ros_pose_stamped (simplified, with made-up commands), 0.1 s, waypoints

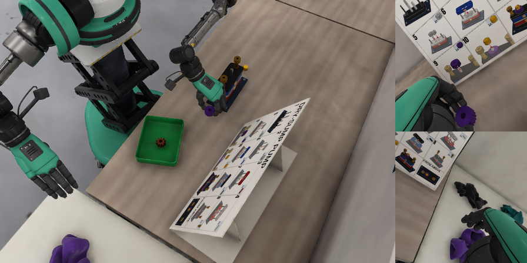R 462 -480 208, 0 0 -100, 100 0 0, 96, tips 15 -12 123, 21 106 124, 4 106 125, -13 107 122, -28 104 102. L 554 10 55, 5 1 -100, -98 -21 -6, 28, tips 15 -23 124, 21 -68 125, 4 -66 125, -12 -61 122, -28 -63 110. Base. Camera 953 -508 997, -34 39 -86, 74 67 1
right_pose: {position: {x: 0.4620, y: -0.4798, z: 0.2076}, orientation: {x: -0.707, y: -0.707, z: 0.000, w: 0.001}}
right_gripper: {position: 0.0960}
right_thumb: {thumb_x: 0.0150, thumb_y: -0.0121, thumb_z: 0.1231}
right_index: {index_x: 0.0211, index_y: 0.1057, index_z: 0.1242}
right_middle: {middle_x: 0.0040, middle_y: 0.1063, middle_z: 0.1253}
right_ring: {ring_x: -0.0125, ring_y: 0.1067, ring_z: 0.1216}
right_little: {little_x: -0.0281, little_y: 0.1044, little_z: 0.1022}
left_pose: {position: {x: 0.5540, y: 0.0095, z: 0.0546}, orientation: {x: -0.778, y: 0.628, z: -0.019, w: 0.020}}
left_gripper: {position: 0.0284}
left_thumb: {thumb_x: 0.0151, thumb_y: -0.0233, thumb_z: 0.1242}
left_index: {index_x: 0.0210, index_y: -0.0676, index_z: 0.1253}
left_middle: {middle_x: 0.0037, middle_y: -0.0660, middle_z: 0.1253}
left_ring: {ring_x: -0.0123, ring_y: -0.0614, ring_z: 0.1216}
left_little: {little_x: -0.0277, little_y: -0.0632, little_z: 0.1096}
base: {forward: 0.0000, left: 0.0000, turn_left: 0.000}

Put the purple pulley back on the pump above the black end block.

right_pose: {position: {x: 0.4613, y: -0.4794, z: 0.2079}, orientation: {x: -0.707, y: -0.707, z: 0.000, w: 0.000}}
right_thumb: {thumb_x: 0.0149, thumb_y: -0.0120, thumb_z: 0.1231}
left_pose: {position: {x: 0.5503, y: 0.0277, z: 0.1260}, orientation: {x: -0.726, y: 0.687, z: -0.021, w: 0.019}}
left_gripper: {position: 0.0136}
left_thumb: {thumb_x: 0.0161, thumb_y: -0.0389, thumb_z: 0.1207}
left_index: {index_x: 0.0201, index_y: -0.0581, index_z: 0.1228}
left_middle: {middle_x: 0.0039, middle_y: -0.0624, middle_z: 0.1242}
left_ring: {ring_x: -0.0123, ring_y: -0.0621, ring_z: 0.1216}
left_little: {little_x: -0.0277, little_y: -0.0631, little_z: 0.1096}
base: {forward: -0.0001, left: -0.0001, turn_left: -0.001}
